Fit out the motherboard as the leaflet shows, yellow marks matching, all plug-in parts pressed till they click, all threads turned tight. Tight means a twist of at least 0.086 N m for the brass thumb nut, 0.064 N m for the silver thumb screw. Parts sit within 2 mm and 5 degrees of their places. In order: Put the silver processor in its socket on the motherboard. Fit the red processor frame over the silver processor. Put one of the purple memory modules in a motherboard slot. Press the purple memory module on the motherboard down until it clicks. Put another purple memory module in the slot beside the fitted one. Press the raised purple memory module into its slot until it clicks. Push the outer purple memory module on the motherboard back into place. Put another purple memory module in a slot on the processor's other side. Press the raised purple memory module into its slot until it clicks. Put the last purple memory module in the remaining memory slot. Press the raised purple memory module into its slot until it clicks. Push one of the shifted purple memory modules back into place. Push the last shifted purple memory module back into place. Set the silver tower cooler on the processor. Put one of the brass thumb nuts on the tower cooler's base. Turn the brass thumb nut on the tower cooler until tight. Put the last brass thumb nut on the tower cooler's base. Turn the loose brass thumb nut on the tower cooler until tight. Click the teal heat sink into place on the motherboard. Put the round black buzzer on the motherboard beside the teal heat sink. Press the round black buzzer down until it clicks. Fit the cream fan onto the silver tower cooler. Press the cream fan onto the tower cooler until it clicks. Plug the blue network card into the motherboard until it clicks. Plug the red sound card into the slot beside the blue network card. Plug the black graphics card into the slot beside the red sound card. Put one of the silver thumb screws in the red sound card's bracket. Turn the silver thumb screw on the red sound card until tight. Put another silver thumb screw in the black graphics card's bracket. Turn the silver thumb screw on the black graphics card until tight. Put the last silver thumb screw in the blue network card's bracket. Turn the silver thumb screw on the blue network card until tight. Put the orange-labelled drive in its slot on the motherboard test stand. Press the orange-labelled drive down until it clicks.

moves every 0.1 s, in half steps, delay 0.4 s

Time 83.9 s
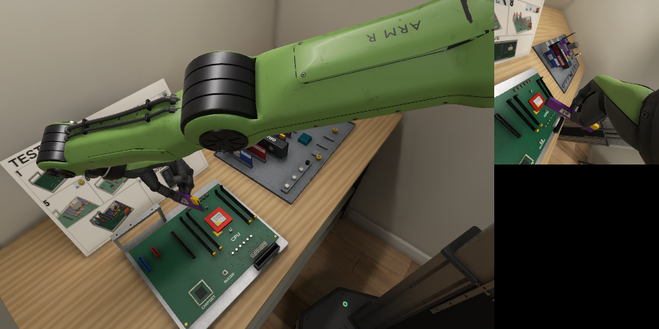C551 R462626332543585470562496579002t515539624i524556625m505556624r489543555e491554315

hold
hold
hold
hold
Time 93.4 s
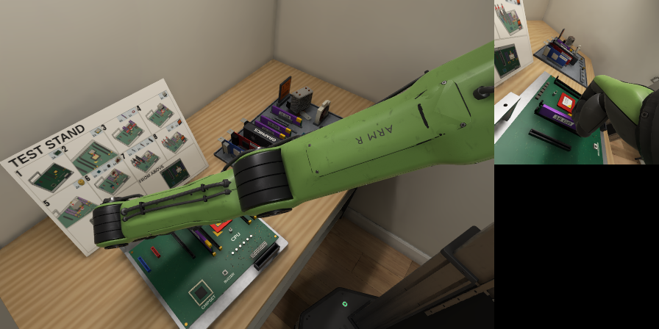C551 R464660332516599505575485564000t523546582i516552626m506543578r490540571e505589313

R526500467505518488500
R523498473502516492500
R519504483502510496500
R508510492500502500500
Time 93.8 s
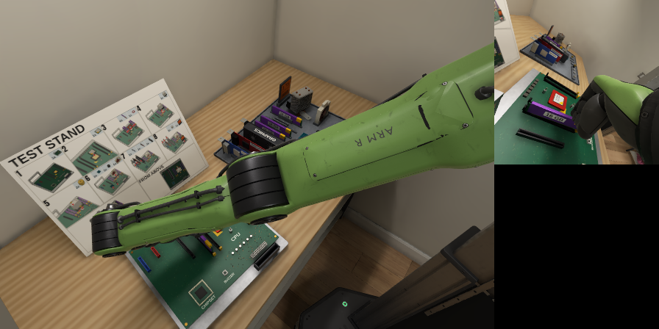C551 R468661327523597506580477556000t522544581i518546624m506544575r490540567e502588310

R504516498498498504500
R502514500
R500510498500498502500
R498506498500498502500
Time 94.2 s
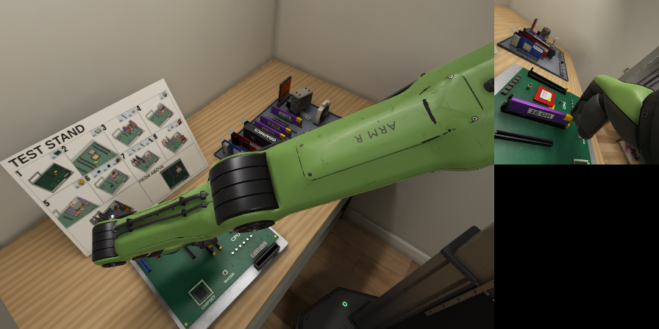C551 R472661322528596506584472548000t521544581i518546624m506544575r490540566e497581304

R500508498500498502500i499502501
R500512500498498502500
R500516500498498502500
hold
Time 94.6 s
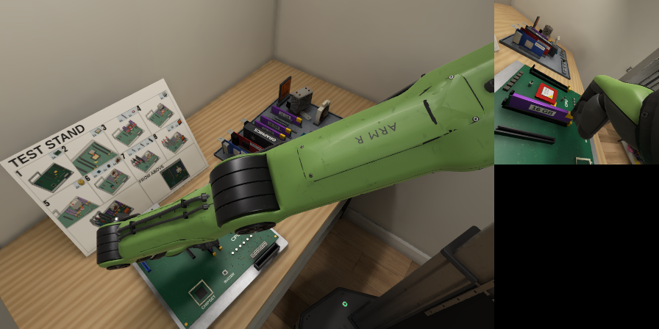C551 R472663322526596506583474549000t521544581i518547624m506544575r490540566e498581303

hold
Ri500499500
hold
Ri500498499
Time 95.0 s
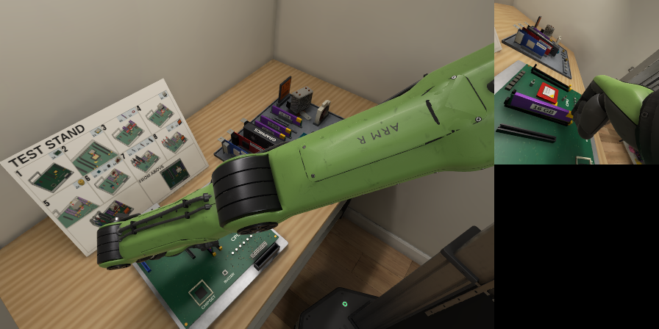C551 R472663322525597505583476550000t521544581i517549625m506544575r490540566e498582303

R502508500
R502510500
R500512500i500499500
R500514500
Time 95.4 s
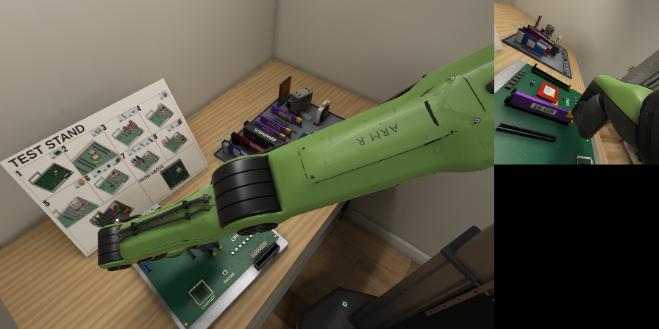C551 R472664322525597506583476550000t521544581i517549625m506544575r490540566e498582303

Ri499500500
hold
hold
R500504502i500499500
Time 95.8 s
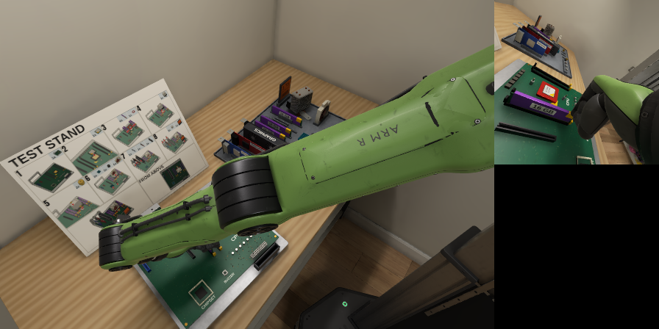C551 R472665321525597505583476550000t521544581i517547624m506544575r490540566e498582303

R500506502
R500510502
R500512502e502512500
hold
hold
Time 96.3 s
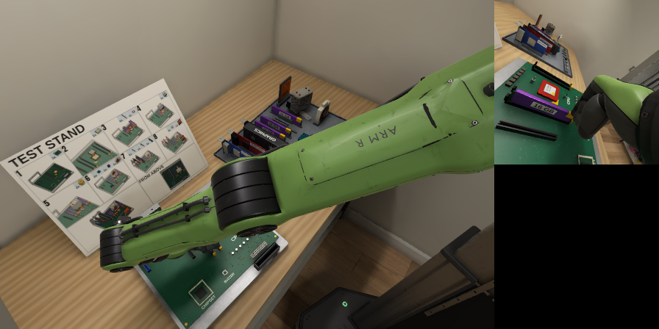C551 R472665321525597505583476550000t521544581i517548625m506544575r490540566e498582303

hold
Ri500497499
Ri500496499
R500510500i501495498
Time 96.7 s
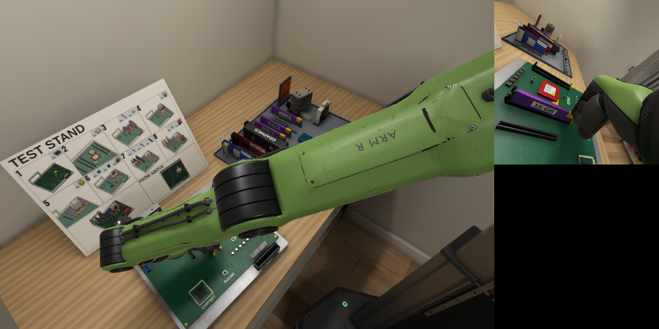C551 R472666322525597506583476550000t521544581i517549625m506544575r490540566e498584303

hold
R498508498i500497499
R494506498i500499500
R494504498i500499500
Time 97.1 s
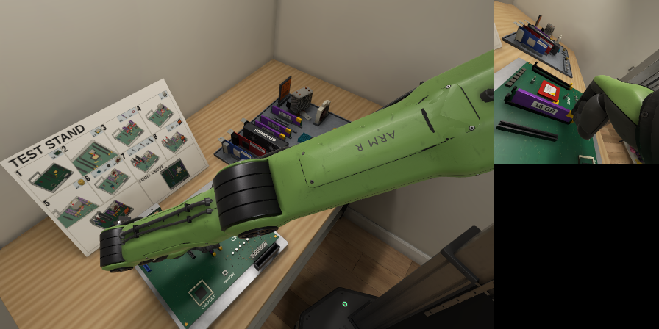C551 R472666322525597506583475550000t521544581i517550625m506544575r490540566e498584303

Ri500498499
R498504500500500500500i501496499
R500500500500502500500
R498484500502506496500i501495498
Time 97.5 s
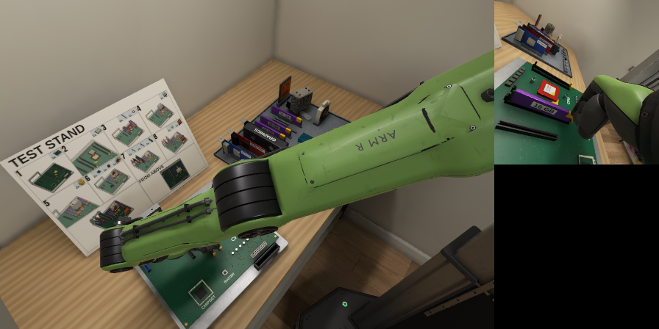C551 R472666321525597505583476550000t521544581i517548625m506544575r490540566e498584303

R496460502504508492500
R496460502502508492500i499501500
R500478500i499503501
hold
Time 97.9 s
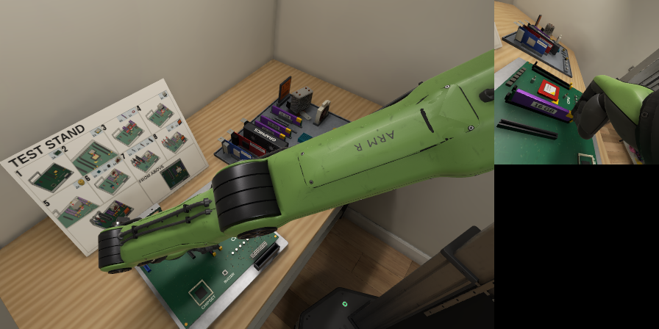C551 R472666321525597505583475549000t521544581i517548625m506544575r490540566e498583303

hold
Ri500499500
Rt500500503i500503501m500500501
Rt499497520i499518504m500501513
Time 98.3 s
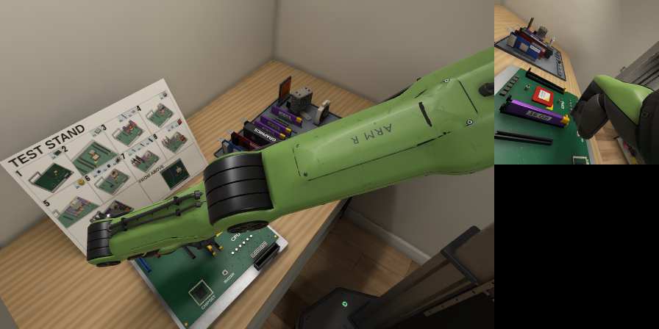C551 R471659321530595506585471545000t521544581i518546624m506544575r490540566e496580303

Rt497478539i501536504m499516536
Rt495455539i502548501m499540546
Rt496452522i506540498m501552534
Rt497465503m501539514
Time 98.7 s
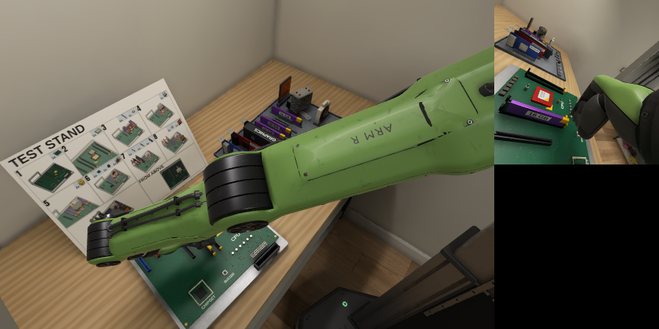C551 R471659321530595506585471545000t521544583i517548625m506543576r490540566e496580303

Rt499483497i504513496m501527501
hold
Ri501506498
Rm500502500
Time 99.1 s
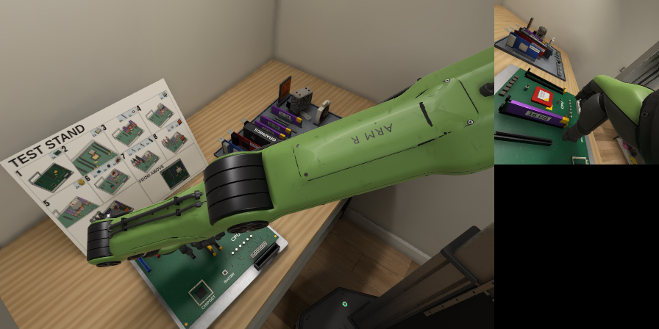C551 R471659321530595506585471545079t516498626i521597627m506588625r490540566e496580303

hold
R502494500
R502482500e502486500
R502466500e502472500
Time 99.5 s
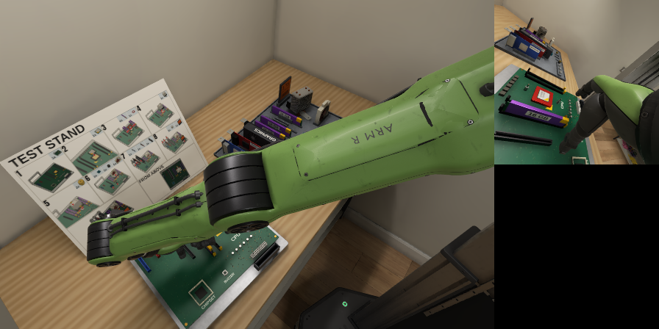C551 R472659321530595506585471545096t515488623i523602625m506606625r490540566e496580303

R502454498e500460500
R502448500500500500500e500452500
R502452500e500454500
R502462500e500462500
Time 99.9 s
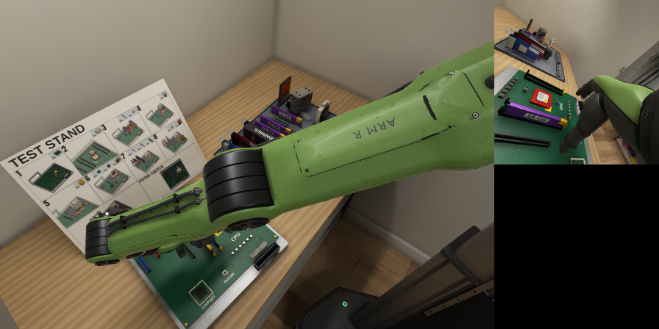C551 R471657321530595506584471545096t515487623i523604625m506607625r490540566e496578303

R502480500
hold
hold
hold
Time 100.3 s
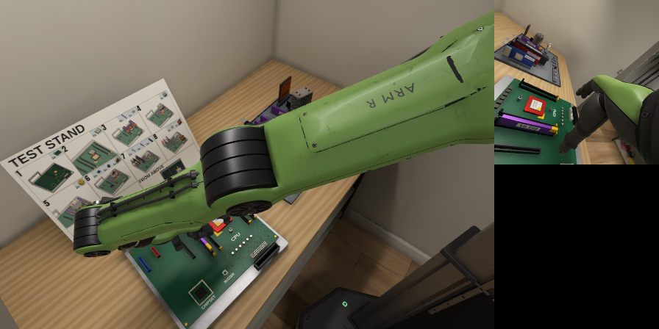C551 R472646321530595506584471545096t515487623i523604625m506607625r490540566e496569303

hold
R477496529494490508500t500505501i500499500m500498500
R453492558487480515500t500515501i500490500m500489500
R449494570487474517500t500516501i500490500m500488500
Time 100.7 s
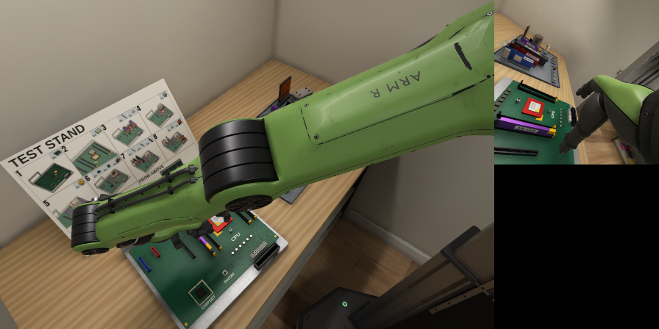C551 R472645321530595506584470545096t515487623i523604625m506607625r490540566e496566303

R451496568489472519500t500513500i501492499m500488500
R455492562493472518500t500513500i501491499m500488500
R457486556495470518500t500513500i500488500m500488500
R461482552497468516500t500513500i500487500m500488500
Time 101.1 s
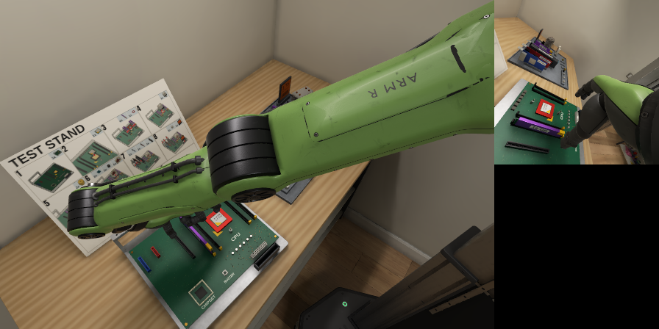C551 R465644329523597503581479554085t515498624i523596626m506600625r490540566e497569308

R464478548497468514500t500511500i500487500m500488500
R466474546499468512500t500509500i500488500m500488500
R468472541502468510500t500508500i500488500m500488500
R470470535502468510500t500509500i500488500m500488500
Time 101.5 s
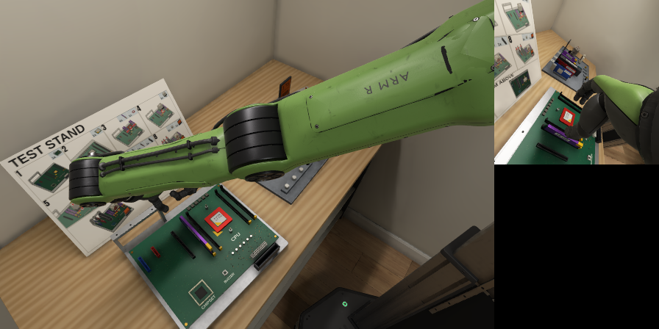C551 R456643340512599501572490569059t515512624i524585625m506586625r490540566e502573318

R473466529504466508500t500509500i500495500m500493500
R475464525506466508500t500503500i500495500m500495500
R477464523506466506500t500503500m500497500
R479464519506466504500t500504499i499496499m500497499
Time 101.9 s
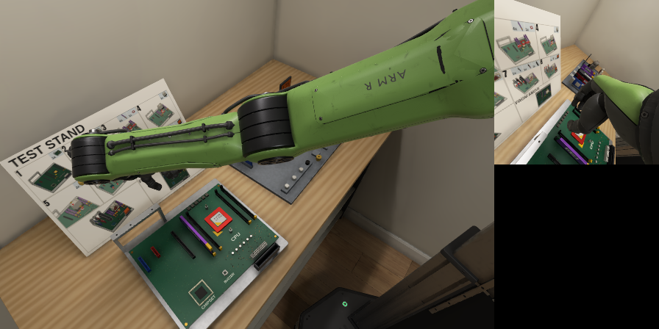C551 R448637351502600502551497586028t515525624i524567625m506569625r490540566e506575327

R481466513506470504500t500502500i500499500m500499500
R490478506504482502500
hold
R500498498500498500500
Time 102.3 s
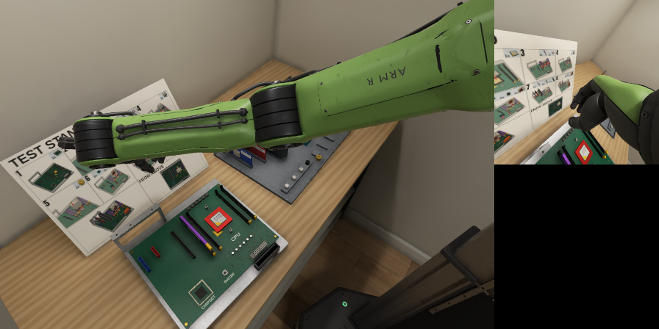C551 R442629357496600505528496596015t515532624i524561625m506562625r490540566e510576335

hold
hold
B499500499
B492500489
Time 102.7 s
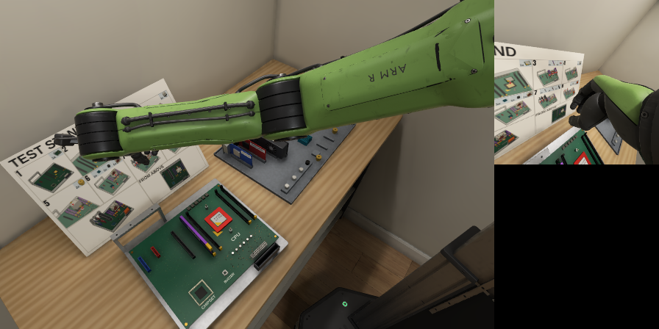C551 R440625358494600507517494598013t515533624i524561626m506561625r490540566e513576339

B479501471
R506498506 B467501455
B463502450
R510496508500500502500 B467501455
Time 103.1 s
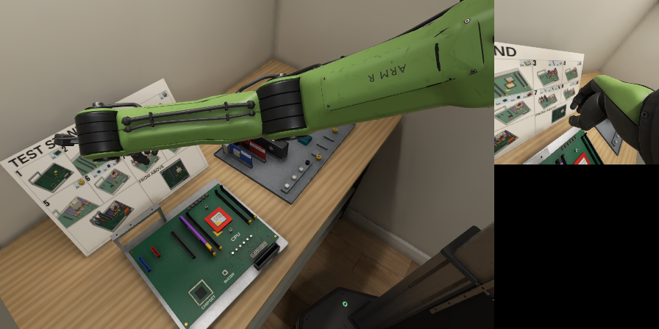C551 R440625358494600507517494598013t515533624i524561626m506561625r490540566e513576339

B478501470
R491502488 B491500486
B498500486
B500500472
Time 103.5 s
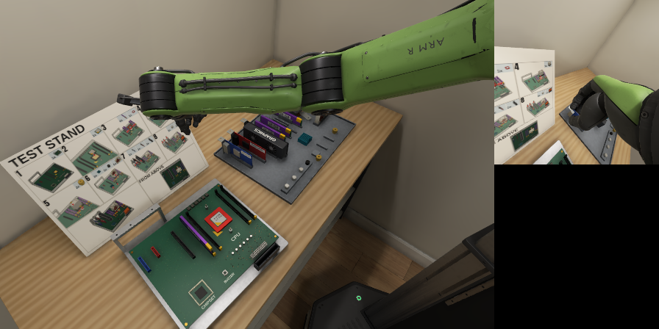C551 R465625386495600508530494595013t515533624i524560626m506561625r490540566e531576355

B498500454
B496500440
R508498508 B495500433
B496500431
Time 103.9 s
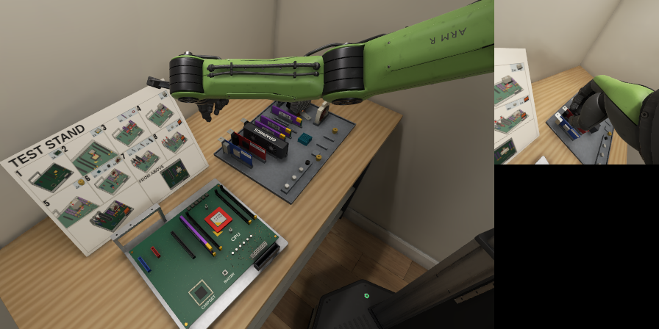C551 R474625395496599509535493594013t515533624i524560626m506561625r490540566e542576362

B496500436
B497500444
R500500498 B498500457
B498500473
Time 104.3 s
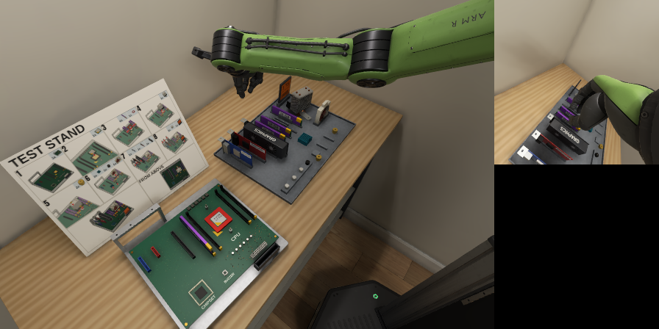C551 R499625421497600509551494586013t515533624i524560626m506561625r490540566e557576375

R500498498 B499500490
R496498494500500500500
hold
hold
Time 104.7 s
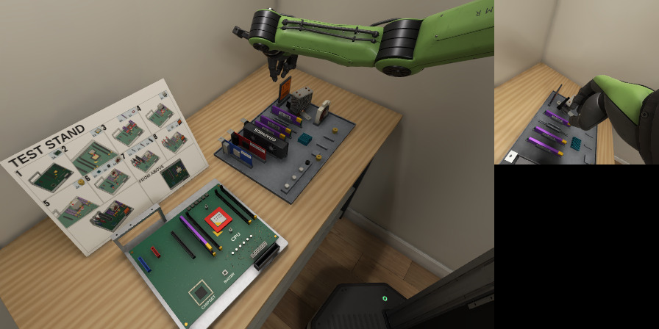C551 R521625438498600510563494577013t515533624i524560626m506561625r490540566e574576385

hold
hold
hold
hold
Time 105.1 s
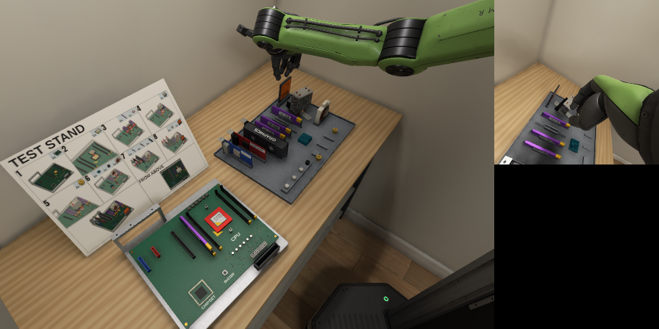C551 R522625438498600510564494577013t515533624i524560626m506561625r490540566e576576385

hold
R500506500e500506500
R500520500e500520500
R500536500e500536500
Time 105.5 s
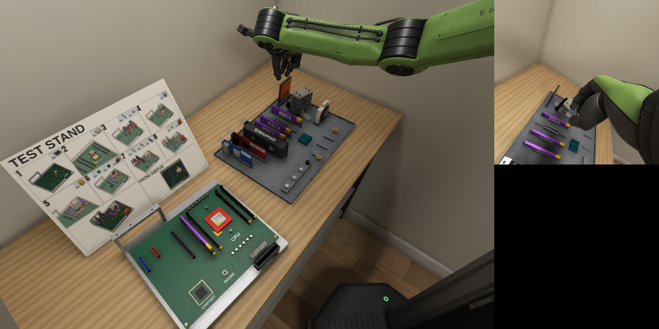C551 R522625438498600510564494577013t515533624i524560626m506561625r490540566e576576385

R500550500e500546498
R498556500e500548498
R498552498e500548498
R500546498e500546500
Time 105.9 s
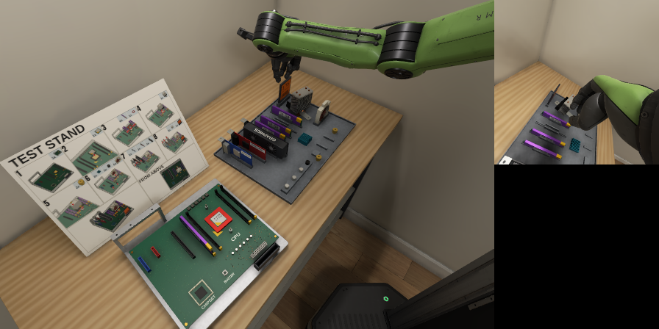C551 R522628438498600510564494577013t515533624i524560626m506561625r490540566e576578385

R500536498e500544502
R500520500e500530502
hold
hold
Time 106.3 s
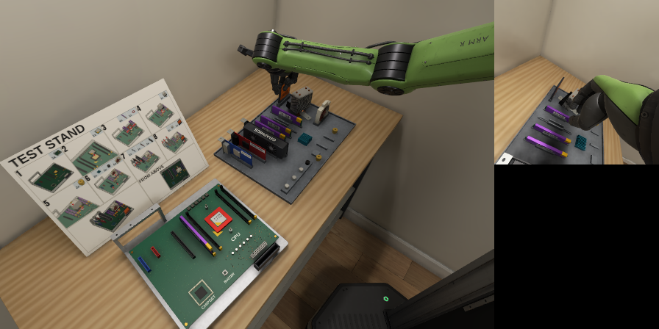C551 R522640438498600509564494577013t515533624i524560626m506561625r490540566e576588385

hold
hold
R500506500
R498532500498498504500
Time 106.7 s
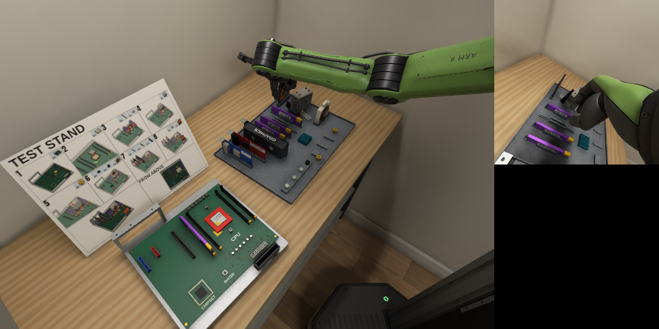C551 R522643438498600510564494577013t515533624i524560626m506561625r490540566e576594385

R496558498498498506500
R496574498496498508500
R498576500496498508500
R500574498494498508500
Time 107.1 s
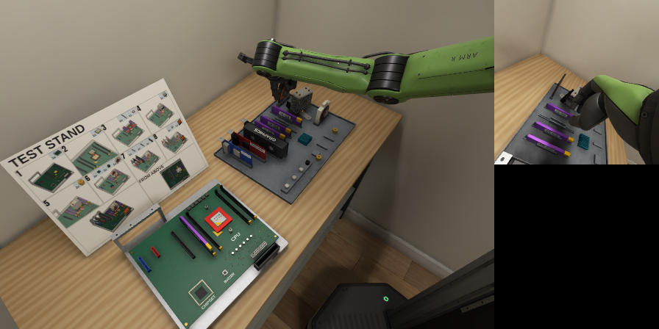C551 R522644438498600510564494577013t515533624i524560626m506561625r490540566e576594385

R502570498494498506500
R500542498
R500514500500500502500
hold
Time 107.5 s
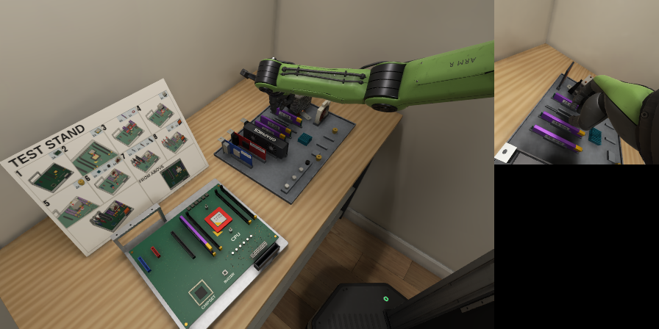C551 R522660438493600506563500578013t515533624i524560626m506561625r490540566e574597382

R502500500
R500502500500500500500
R500512500498500500500
R500520500496500500500
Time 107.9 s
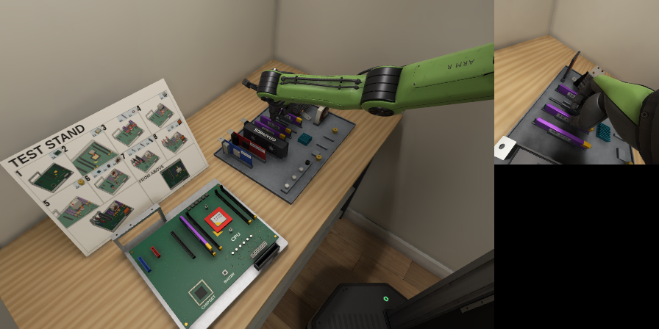C551 R521667438491599504562503578013t515533624i524560626m506561625r490540566e572598380

R500522500496498502500
R500518500
R502516500500500502500
R500512498500500504500
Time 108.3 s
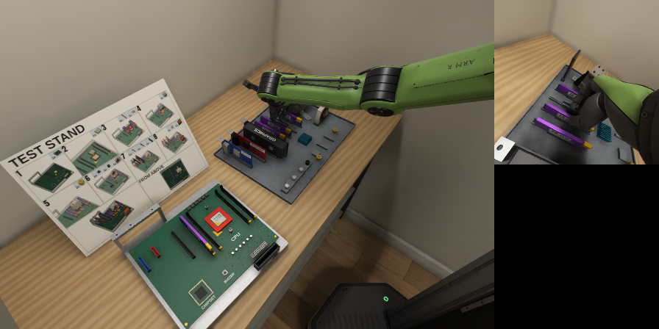C551 R522669438490600503562504578013t515533624i524560626m506561625r490540566e572598379

R500510498
hold
R500502500
hold
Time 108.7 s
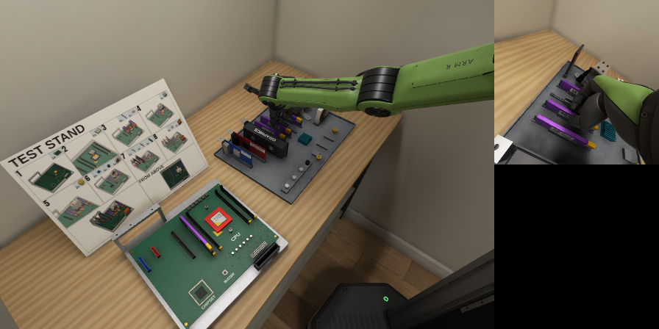C551 R522673438489599501562506578013t515533624i524560626m506561625r490540566e570597379

R500500500t500505500i500494500m500495500
hold
Rt500505500i500494500m500495500
Rt500501500i500498500m500495500
Rm500495500
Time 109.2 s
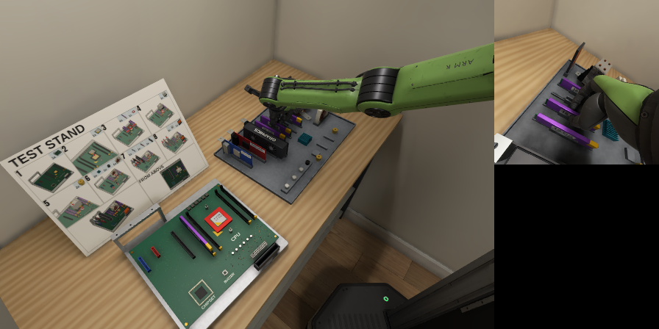C551 R522674438488599501562507579013t515533624i524560626m506561625r490540566e570598378

Rt500507498i499495498m500498498
Rt501516494i498491496m500495496r500500497
Rt502524490i497488495m500491494
Rt503524490r500500497
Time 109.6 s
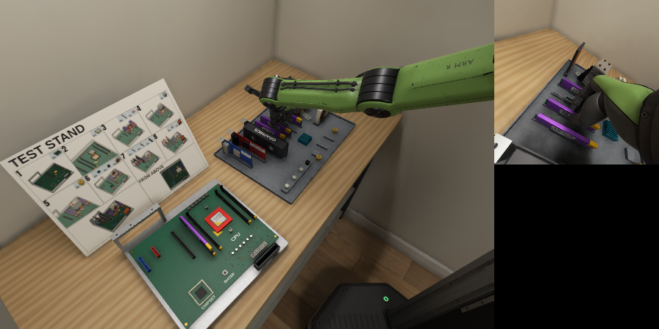C551 R522674438488599501562507579005t515536625i525556626m506556626r490540566e570598378

Ri497488495r500500497
Rt502522491m498490495
Rr500500497
Rr500501497
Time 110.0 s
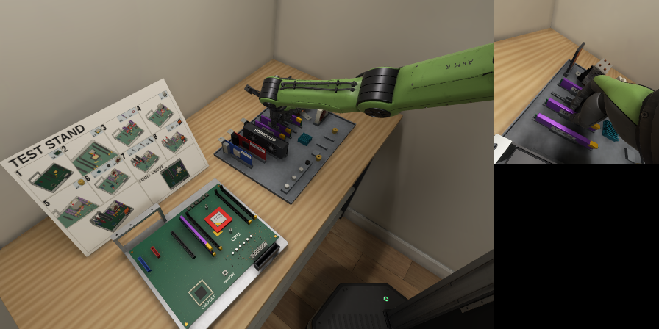C551 R522674438488599501562507579002t515538624i525555626m507555625r490540564e570598378

R500494500
R500482500r500501497e500482500
R500466500e500464500
R500458498e500456498
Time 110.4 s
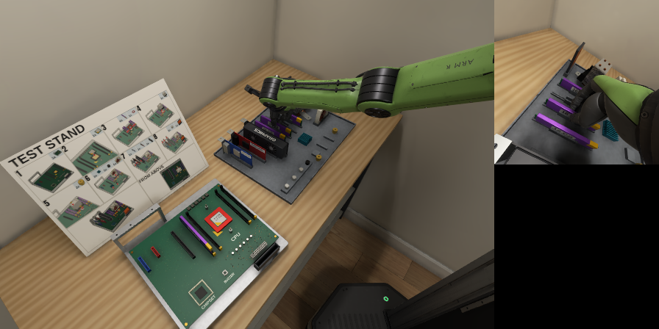C551 R522674438488599501562507579002t515538624i525555626m506555625r490540561e570598378

R500464496r500501499e500462500
R500478498e500478500
hold
hold
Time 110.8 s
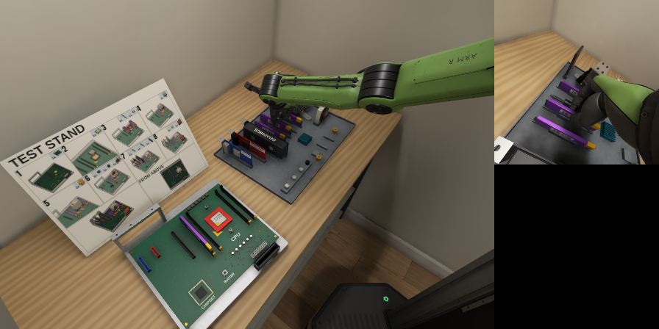C551 R522670438488599501562506579002t515538624i525554625m506555625r490542557e570594378

hold
hold
R500492500
R500460500504502496500
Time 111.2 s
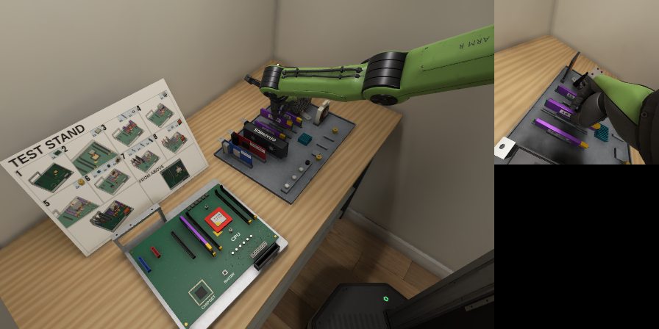C551 R522665438488599501561507579001t515538624i525554625m506555625r490543556e570589378

R498424498506502492500
R498402498508502490500
R500394498508502490500
R500394498506502490500
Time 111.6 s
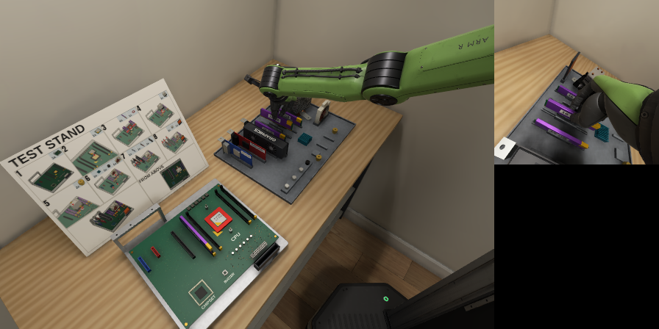C551 R522665438488599501562506579001t515538624i525554625m506555625r490543556e570589378

R500400498502504490500
R500424496494512490500
R500456492488520491500
R499490486482526491500
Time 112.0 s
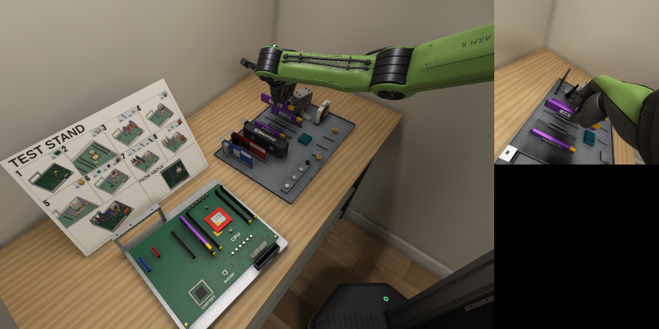C551 R521649438493600507563499578001t515538624i525554625m506555625r490543556e575588383

R497514476478528491500t504523491i496488495r500501500
R496524464474526491500
R494522456474526491500
R493516446475524489500
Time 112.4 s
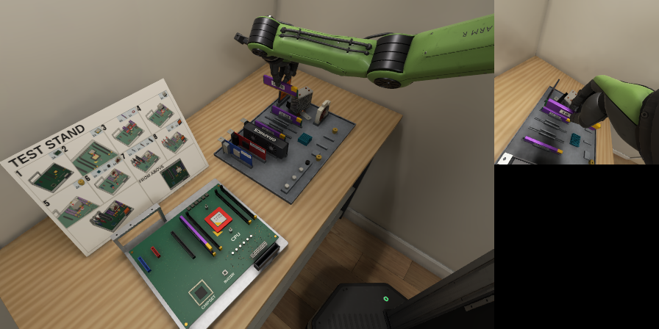C551 R522630437501600505569495573001t515538624i525554625m506555625r490543556e572583385

R493510438473522489500
R489504429471518487500
R490496421471518487500
R490488411471516485500
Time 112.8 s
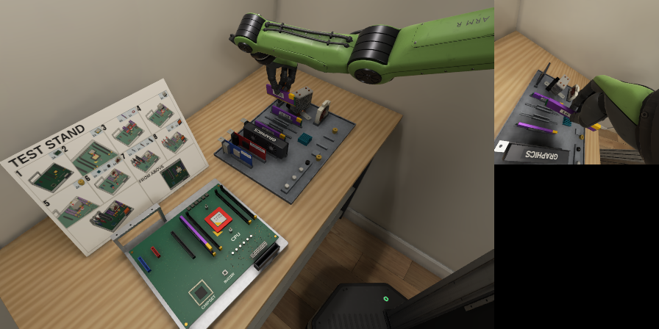C551 R521634431507599489580501560001t515538624i523555626m505555625r490543556e559577381

R492482414473512485500
R497486444482506491500
R499494478t501522491m500491496
hold
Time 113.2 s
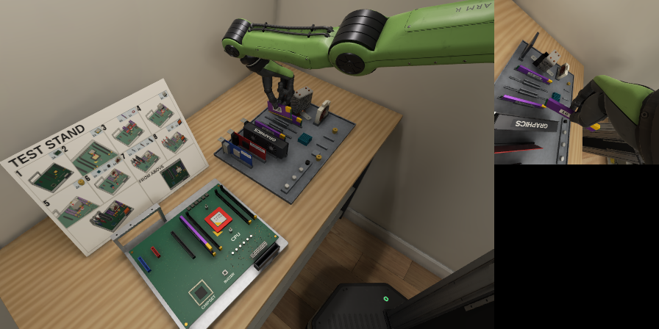C551 R519635414512593465590505544001t516538624i523555626m505555625r490544556e547568376

R502500502
hold
R502498500500500500500
B504500505
